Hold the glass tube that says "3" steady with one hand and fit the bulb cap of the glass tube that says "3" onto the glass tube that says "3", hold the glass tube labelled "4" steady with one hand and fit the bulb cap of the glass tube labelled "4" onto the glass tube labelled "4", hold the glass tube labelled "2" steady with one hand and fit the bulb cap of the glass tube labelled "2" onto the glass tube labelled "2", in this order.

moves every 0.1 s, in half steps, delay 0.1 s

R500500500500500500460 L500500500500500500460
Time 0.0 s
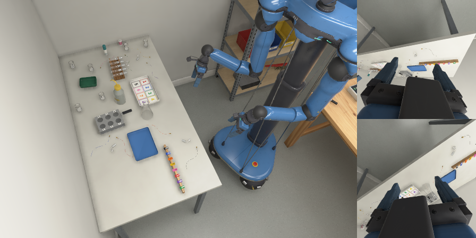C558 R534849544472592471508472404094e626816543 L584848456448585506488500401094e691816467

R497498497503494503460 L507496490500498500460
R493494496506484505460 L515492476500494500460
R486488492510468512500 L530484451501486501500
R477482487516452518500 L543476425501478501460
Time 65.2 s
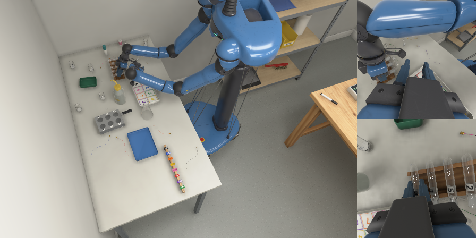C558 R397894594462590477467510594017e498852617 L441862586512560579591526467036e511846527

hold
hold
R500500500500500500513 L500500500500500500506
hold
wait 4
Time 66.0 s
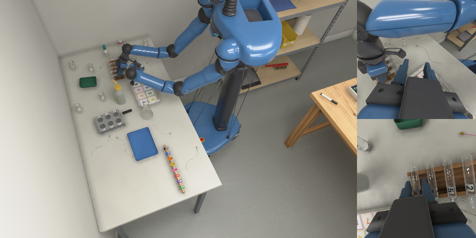C558 R397894594462590477467510594030e498852617 L441862586512560579591526467042e511846527

R503496500
R503486500
R504474501
R507456504
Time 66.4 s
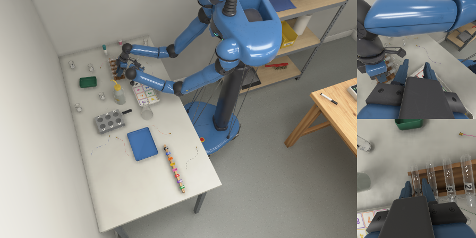C558 R398891594462590477467510594030e498852617 L441862586512560579591526467042e511846527

R509440508
R509430511
R508424515500502503500
R504420531500506508500
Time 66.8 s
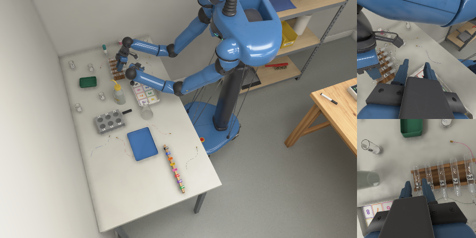C558 R400876596461589477468510594030e497851618 L441862586512560579591526467042e511846527

R500416550500508511500
R498414567500510514500 L500502506499498499500
R497412574501512517500 L500506514494494497500
R497412579501514517500 L498514534488482492500
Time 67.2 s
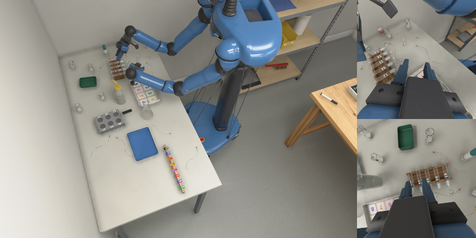C558 R399857610450584481474506596030e496851622 L441863588511561578592524468042e511846528

R498414581502514516500 L495526558485468486500
R500418579502514516500 L493534584481456482500
R502424574503512514500 L490536598478446482500
R505440559502510510500 L489534605481442485500
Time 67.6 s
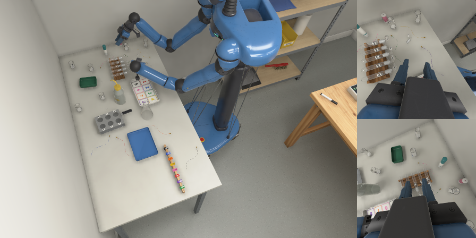C558 R400838627438578488484502599030e493848629 L439870605496571570600509496042e515847537

R503460541502508507500 L489528605485442486500
R501480520 L490518595491448492500
R500492506 L492510578496458496500
L497506544499476499500
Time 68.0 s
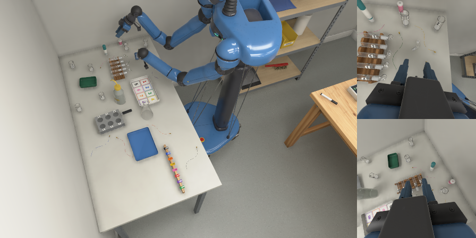C558 R400833633436576491487501599030e492847631 L438875624479577560595503530042e517846547

L499500513500492500500
L500498500
hold
B500499500
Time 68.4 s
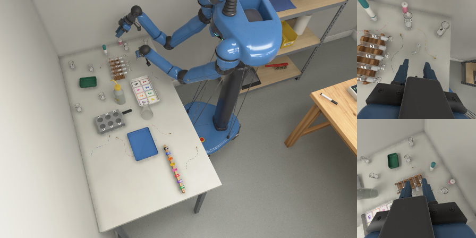C558 R400833633436576491487501599030e492847631 L437875627475577558593502537042e518845551

B502491500
B505477500
B507464499
B508459499
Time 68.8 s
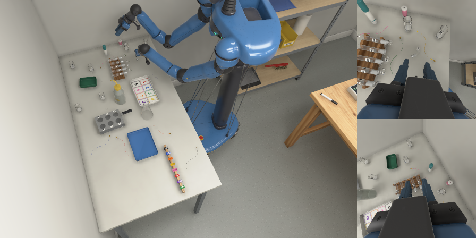C558 R397832640436576491487500599030e488847640 L434874634475577559593503537042e515845559

B507463499
B505476499
hold
hold
